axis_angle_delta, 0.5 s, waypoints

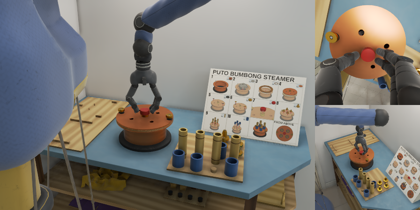R 586 -278 149, 0 -1 -100, 22 -98 1, 44, tips 0 -34 176, 15 33 178, -15 33 178. Base. Camera -616 -450 696, 91 9 -40, 10 -100 0

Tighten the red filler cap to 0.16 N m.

position: -0.1 -0.1 -0.4; rotation: 0.01 0.01 1.00 38.0; thumb: 0.0 0.0 0.0; index: 0.0 0.0 0.0; middle: 0.0 0.0 0.0
base: 0.0 0.0 0.0
